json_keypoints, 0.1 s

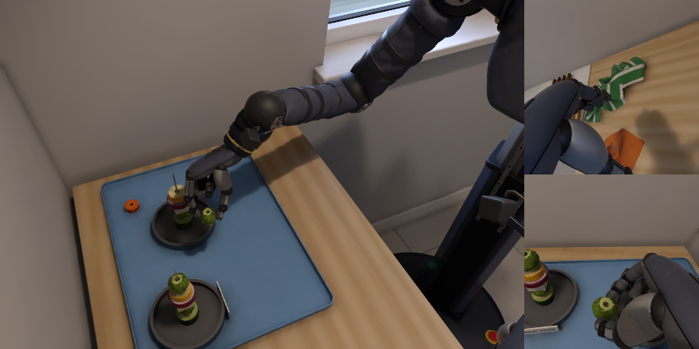R 540 -412 1007, 36 30 -88, 64 -77 0, 13, tips 15 26 124, 16 65 125, 7 44 65, -10 41 58, -22 41 52. L 574 80 1146, 0 0 -100, -100 0 0, 96, tips 15 12 123, 21 -106 124, 4 -106 125, -13 -107 122, -28 -104 102. Base. Camera 836 -7 1642, -51 -45 -73, -67 74 0
{"right": {"points": [496.6, -448.2, 1112.8, 529.8, -399.1, 1007.1, 551.0, -424.8, 1007.1], "thumb": [15.4, 26.2, 124.3], "index": [15.6, 65.0, 124.9], "middle": [6.8, 44.1, 64.7], "ring": [-9.5, 41.2, 57.7], "little": [-21.8, 41.3, 52.1]}, "left": {"points": [574.0, 79.7, 1265.5, 515.8, 79.7, 1145.6, 631.8, 79.7, 1145.5], "thumb": [15.1, 12.0, 123.1], "index": [21.1, -105.7, 124.2], "middle": [4.0, -106.2, 125.3], "ring": [-12.5, -106.9, 121.5], "little": [-28.1, -104.4, 102.2]}, "base": [0.0, 0.0, 0.000]}

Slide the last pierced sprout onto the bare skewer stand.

{"right": {"points": [493.7, -494.4, 1145.6, 530.0, -449.4, 1040.0, 543.1, -464.5, 1039.9], "thumb": [16.0, 32.7, 123.1], "index": [16.4, 59.0, 123.4], "middle": [6.9, 44.3, 64.5], "ring": [-10.5, 42.2, 56.7], "little": [-21.5, 41.4, 51.7]}, "left": {"points": [574.0, 80.0, 1265.5, 515.8, 79.9, 1145.6, 631.8, 80.0, 1145.4]}, "base": [0.1, 0.0, 0.000]}
